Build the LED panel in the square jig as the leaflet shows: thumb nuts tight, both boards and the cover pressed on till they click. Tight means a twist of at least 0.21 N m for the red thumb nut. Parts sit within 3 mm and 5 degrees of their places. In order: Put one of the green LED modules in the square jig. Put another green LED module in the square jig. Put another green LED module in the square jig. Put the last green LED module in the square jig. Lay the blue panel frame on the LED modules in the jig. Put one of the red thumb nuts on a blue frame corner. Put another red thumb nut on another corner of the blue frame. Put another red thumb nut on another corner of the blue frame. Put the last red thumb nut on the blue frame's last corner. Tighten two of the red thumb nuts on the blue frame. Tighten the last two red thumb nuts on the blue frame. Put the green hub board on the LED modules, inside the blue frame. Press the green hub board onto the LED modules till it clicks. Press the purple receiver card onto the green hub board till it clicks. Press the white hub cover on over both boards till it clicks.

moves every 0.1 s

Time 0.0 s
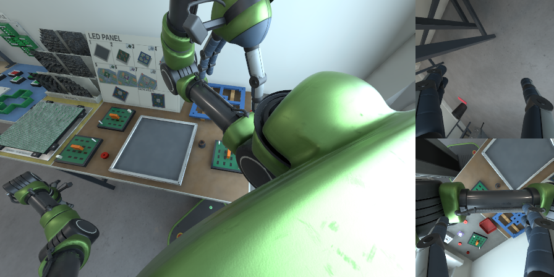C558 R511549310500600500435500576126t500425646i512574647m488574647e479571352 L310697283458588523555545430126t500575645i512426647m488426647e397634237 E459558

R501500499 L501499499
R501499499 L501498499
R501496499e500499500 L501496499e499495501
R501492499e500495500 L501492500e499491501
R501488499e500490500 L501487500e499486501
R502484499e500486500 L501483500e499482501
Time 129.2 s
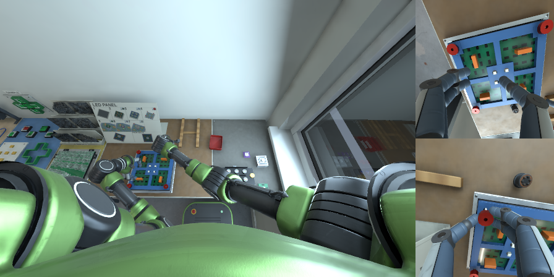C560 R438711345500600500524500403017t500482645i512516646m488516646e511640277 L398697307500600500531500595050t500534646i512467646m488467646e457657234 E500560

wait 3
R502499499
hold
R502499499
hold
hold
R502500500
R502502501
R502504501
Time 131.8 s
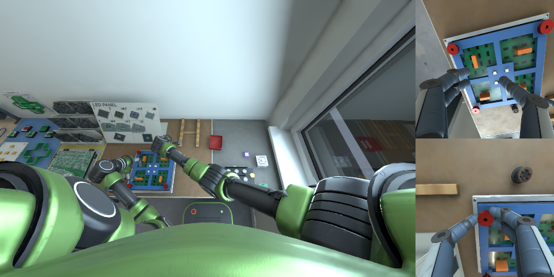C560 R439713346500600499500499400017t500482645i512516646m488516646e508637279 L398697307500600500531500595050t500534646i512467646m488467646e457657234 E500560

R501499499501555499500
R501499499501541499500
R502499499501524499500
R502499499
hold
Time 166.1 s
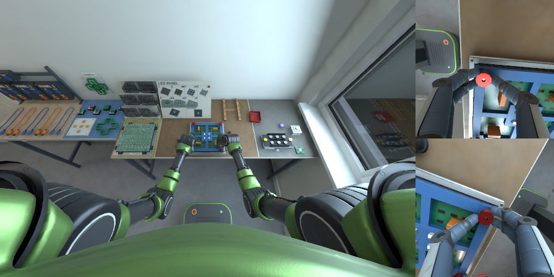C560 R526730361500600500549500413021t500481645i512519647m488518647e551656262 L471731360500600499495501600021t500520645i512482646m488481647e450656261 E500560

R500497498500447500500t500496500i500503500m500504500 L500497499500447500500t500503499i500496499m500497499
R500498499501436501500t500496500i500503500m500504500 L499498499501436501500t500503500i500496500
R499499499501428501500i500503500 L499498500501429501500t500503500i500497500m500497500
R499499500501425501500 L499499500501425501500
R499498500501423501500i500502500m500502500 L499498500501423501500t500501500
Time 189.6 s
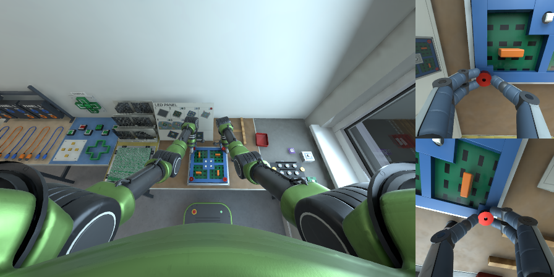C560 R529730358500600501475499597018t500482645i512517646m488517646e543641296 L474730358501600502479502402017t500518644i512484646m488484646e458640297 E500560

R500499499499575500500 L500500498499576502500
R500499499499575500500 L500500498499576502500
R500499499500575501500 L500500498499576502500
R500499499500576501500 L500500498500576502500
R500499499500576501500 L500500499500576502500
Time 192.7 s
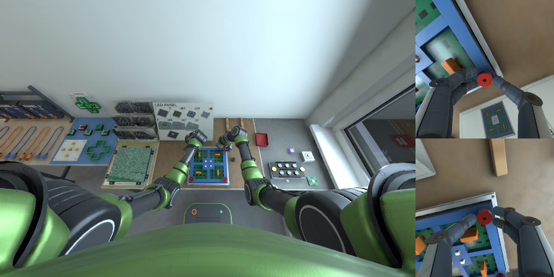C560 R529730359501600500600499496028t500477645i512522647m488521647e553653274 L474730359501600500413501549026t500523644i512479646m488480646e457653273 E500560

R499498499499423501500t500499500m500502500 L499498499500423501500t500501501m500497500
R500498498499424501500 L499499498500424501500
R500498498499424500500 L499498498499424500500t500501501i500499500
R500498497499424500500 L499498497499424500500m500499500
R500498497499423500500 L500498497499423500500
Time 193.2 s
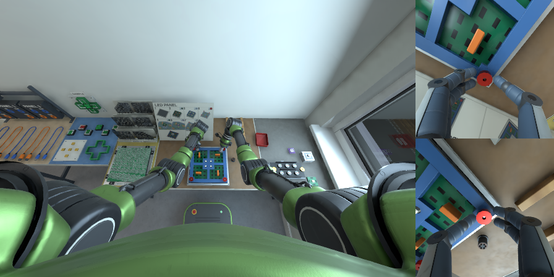C560 R529730358500600501560499580030t500476645i512523647m488523647e549645291 L474730358501600501410501456030t500524645i512477646m488477646e461644290 E500560

R500498498499423500500 L500498497499423500500
R500498498499424499500 L500498498499423499500
R500498498499424499500 L500498498499424499500
R500498498499424499500 L500498498499424499500
R500498498500423499500 L500499498499424499500
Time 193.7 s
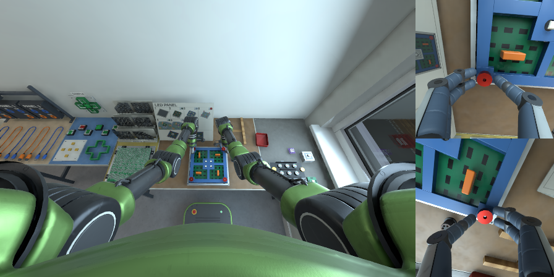C560 R529730358499600501448499585030t500476645i512523647m488523647e542642294 L474730358500600501508501400031t500525645i512477646m488477647e456641296 E500560

R501499498500423499500 L500499498500423499500
R501499499500423499500 L500499498500423499500
R502499499500424499500 L501499498500423499500
R502499499500424499500 L501499499500424499500
R501499499501424499500 L501499499500424499500
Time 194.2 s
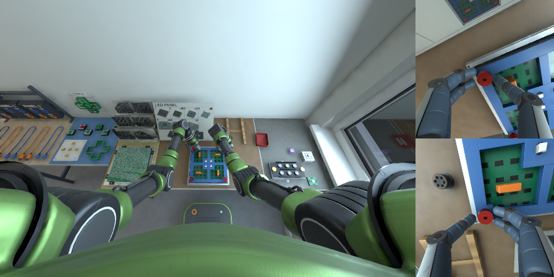C560 R530730358499600500400499494030t500476645i512523647m488523647e542650279 L474730359499600501592501460031t500525645i512477646m488477647e450649283 E500560

R501499500501423499500 L501499499500424499500
R500499500501424499500 L501499499501424499500
R500500499501425500500 L501500499501425499500
R500500500502435500500 L501500500502435499500
R501500501502457500500 L501499501502457499500
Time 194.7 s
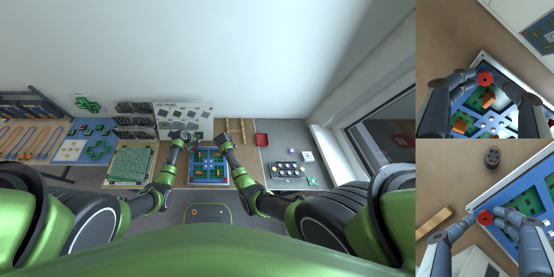C560 R529730359500600499456499410030t500476645i512523647m488523647e549656264 L474730359499600498580502560031t500525645i512477646m488477647e448655266 E500560

R501499501502478500500 L501499501502478499500
hold
hold
hold
R499501498500482501500t500502500i500498500m500498500 L499500498500482501500t500498500i500502500m500502500
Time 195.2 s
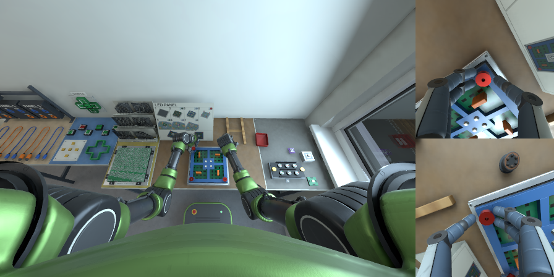C560 R530730359501600500474500403030t500476645i512523647m488523647e550656261 L475730359500600500567500574031t500525645i512477646m488477647e448656263 E500560

R499501497500466501500t500504500i500495500m500495500 L499500498500465501500t500495500i500504500m500505500
R499501498500468500500t500504500 L500500498501468500500
R500499500501485500500t500504500i500495500m500495500 L501499500501485500500t500495500i500504500m500505500
R500499500501512500500t500499500i500495500m500495500 L501499500501512500500t500501500i500504500m500505500
R501500499500535500500t500501500i500499500m500499500 L500500499500535500500t500501500i500504500m500505500
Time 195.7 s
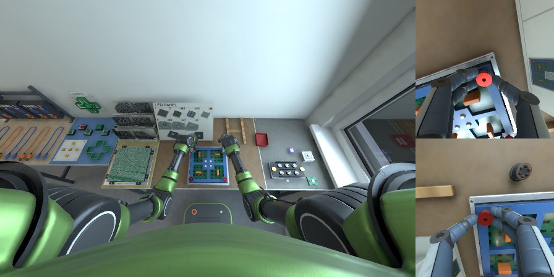C560 R529730359500600500500500400021t500479645i512517647m488519647e551657260 L474730359500600500546500589022t500521646i512481646m488482647e448656261 E500560

R500500499500551500500t500507497i500496498m500495498 L500500498500551500500t500498499i500501500m500501500
R500499500500562500500t500514495i500493497m500491496 L500500499500562500500t500491497i500504498m500504498
R501499500501569499500t500512496m500492497 L501499500500569499500t500485495i500508497m500507497
R501498500501574499500 L501498499500574499500t500483494i500510496m500510496
R501498499501576498500t500509497 L501498499500576499500
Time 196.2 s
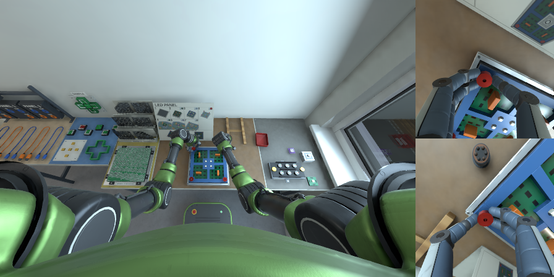C560 R529731358499600499433499426018t500481645i512516646m488516646e546654268 L474731359498600500594502535018t500519645i512484646m488484646e448654270 E500560

R501498499501576499500t500510497i500493498m500492498 L501498498500576499500t500486495
R501498498500575499500t500511496i500491497m500491497 L500498498499576499500m500511496
R501498498500575499500t500513495i500490496m500490496 L500498498499575499500
R501498498499575499500 L500498498499575500500
R501498498499575499500m500490496 L500498498499575501500
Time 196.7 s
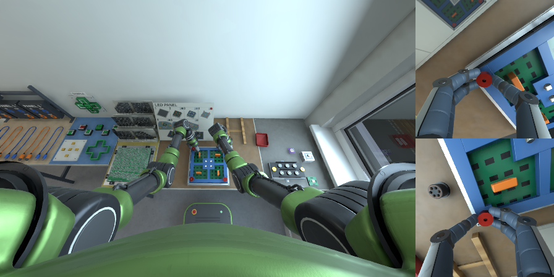C560 R529731358499600501406499533017t500482644i512516646m488516646e541647286 L474731358500600502569501428017t500518645i512484646m488484646e451646289 E500560

R500497498499575500500 L499497498499576501500
R500497498499576500500 L499497498499576501500
R500497498499576501500 L499498498499576501500
R500497498499576501500 L499498498499575502500
R500498498500576501500 L499497499499575502500
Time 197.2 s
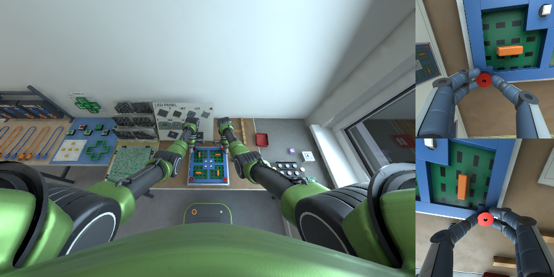C560 R529731357501600501483499599017t500482644i512516646m488516646e543641296 L474731358501600501470501405017t500518645i512484646m488484646e459640296 E500560

R500498498500576501500 L499498499500575502500
R500498499500576501500 L499498499500576501500
R500498499500576502500 L499498498500576501500
R499498499500576502500 L499498498500575502500
R499498499501576502500 L499498499500575502500
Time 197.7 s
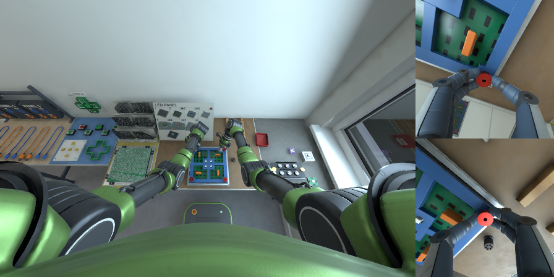C560 R529731358502600500578499563017t500482644i512516646m488516646e551647286 L474731358501600501402502480017t500518645i512484646m488484646e461647285 E500560

R500498499501576502500 L500498499500575502500
R500498499501577501500 L500498499500576501500
R500498499501577501500 L500498499501576501500
R500498499501577501500 L500498499501575500500
R500498499502574501500 L500498499501573500500
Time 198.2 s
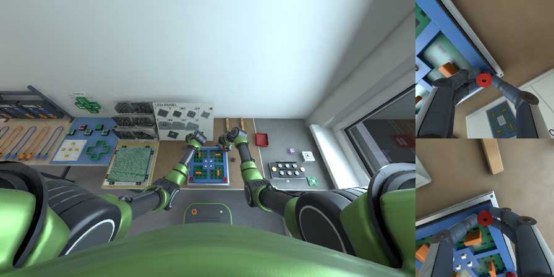C560 R529731358502600498593498462017t500481644i512515645m488516645e553655268 L474731359500600499435501576017t500518645i512484646m488484646e455654267 E500560

R500498499503569501500 L500498499502568500500
R500498500503563501500 L501498499502562500500
R500497500503547501500 L500497500502546499500
R499497500503528501500 L500497500502527499500
hold
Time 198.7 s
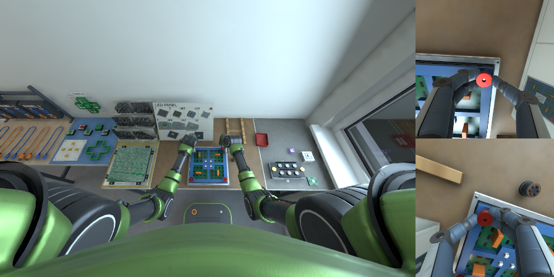C560 R529731358500600499541499409017t500481644i512515645m488516645e552657259 L474731359499600499505501600017t500518645i512484646m488484646e450656260 E500560

hold
R500498500
Rt500511497i500493498m500493498
Rt500509497i500494498m500494498
hold
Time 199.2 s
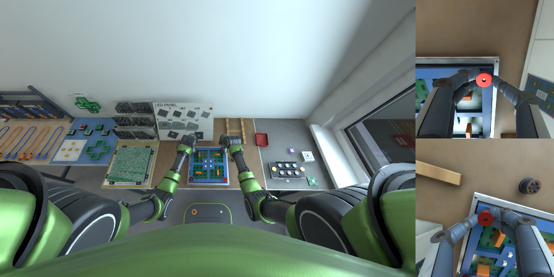C560 R529731359500600500535500407017t500482645i512516646m488516646e552657259 L474731359500600500510500599017t500518645i512484646m488484646e449656260 E500560

R500497500 L501497500
L501496500
hold
hold
hold
R499497500500498500500t500506499i500495499m500495499 L500497499500499500500t500491497i500506498m500507497
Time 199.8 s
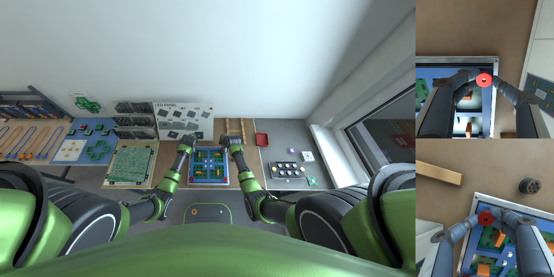C560 R529730359500600500536500407018t500482645i512516646m488517646e552657259 L474730359500600500510500599017t500518645i512484646m488484646e450656260 E500560

R499497500500493500500t500501500i500499500m500499500 L500496499500494500500t500498499i500502499m500502499
R499497499500478500500t500499500i500501500m500501500 L499496499500478500500t500501500i500499500m500499500
R500497498500462499500t500498500i500502500m500502500 L499496499500462500500t500503500i500498500m500498500
R500497498500447500500t500497499i500503499m500504499 L499497498500447500500t500503500i500497500m500497500
R500498498500436500500 L499498498500436500500t500503500i500497500m500497500
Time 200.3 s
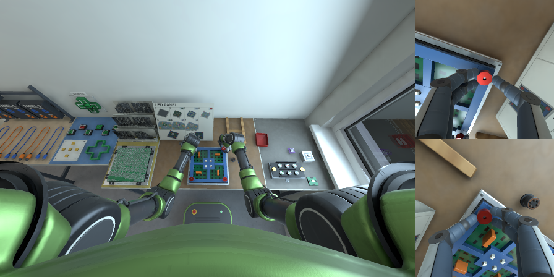C560 R529730359501600499572499430025t500477645i512519646m488520646e553656262 L474729359500600499468501595024t500522645i512481646m488481646e451656262 E500560

R499499499500429501500t500498500 L499500499501428500500t500503500i500497500
R499498500501425501500t500499499m500501500 L499499500501425501500
R499498500500423502500 L499499500501424501500t500501500m500497500
R499498499500423502500t500500501i500503501m500501501 L499498499500423501500i500499500
R499498499499423501500t500500501m500502501 L499499498500423501500i500498500
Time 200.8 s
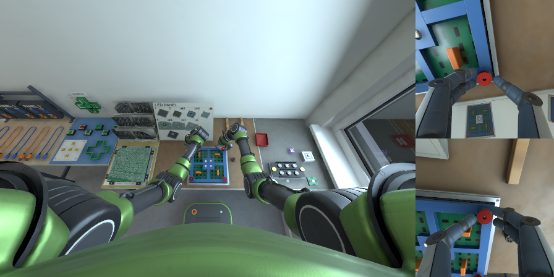C560 R529730359501600501598499517028t500476644i512520646m488521646e552652278 L474730359501600500404501529029t500524645i512478646m488478647e458651276 E500560

R500498498499423501500t500500501 L499498498500423501500
R500498498499423500500 L499498497499423500500
R500498497499424500500t500499500i500501500 L499498497499423500500
R500498497499424500500 L500499497499424500500
R500498497499424500500 L500499497499424500500
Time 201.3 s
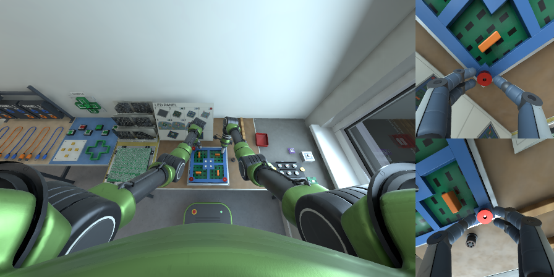C560 R529730358500600501531499595030t500476645i512523646m488523647e547643294 L474730358500600501430501429030t500524645i512477646m488477647e461642293 E500560

R500498498499424499500 L500498497499424499500
R500498498499424499500 L500498498499423499500
R500498498499423499500 L500498498499423499500
R500498498500423499500 L500498498499423499500
R501498498500423499500 L500499498500424499500
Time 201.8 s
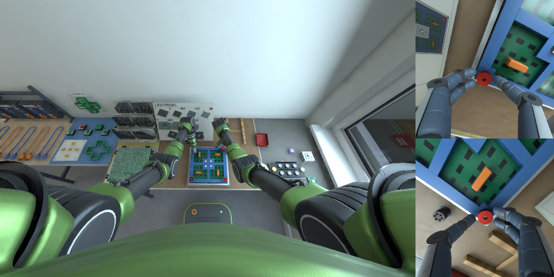C560 R529730358499600501423499564031t500475645i512523646m488523647e541643292 L474730358499600501540501408030t500524645i512477646m488477647e455642295 E500560

R501498499500424499500 L500499498500424499500
R502499499500424499500 L501499498500424499500
R502499500500424499500 L501498499500423499500
R501499499500423499500 L501498499500423499500
R501499500501423499500 L501499499500423499500
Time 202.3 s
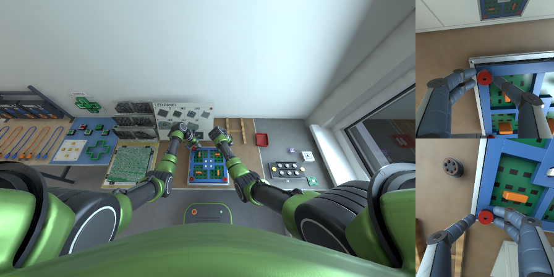C560 R529730359499600499404499473031t500475645i512523646m488523647e543651276 L474729359499600500598501481030t500524645i512477646m488477647e449651279 E500560

R500499499501424500500 L501499499501424499500
R500500499501425500500 L501500499501425499500
R500500500502435500500 L501500500502435499500
R501500501503457500500 L501500501502457499500
L501499501
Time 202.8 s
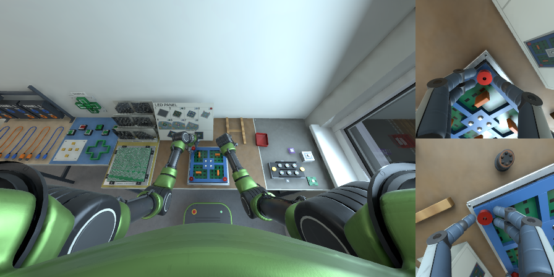C560 R529730359501600499467500406031t500475645i512523646m488523647e549656262 L474730359500600499572501570030t500524645i512477646m488477647e448656264 E500560

hold
L500499500501498500500
R500500499500499500500 L500500499
R500499498
hold
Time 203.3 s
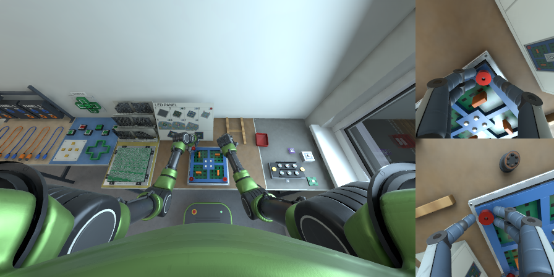C560 R529730359501600501474501403031t500475645i512523646m488523647e550656261 L475730359500600500567500574030t500524645i512477646m488477647e448656263 E500560

hold
hold
R500500499
R500501499 L499501498
hold
hold
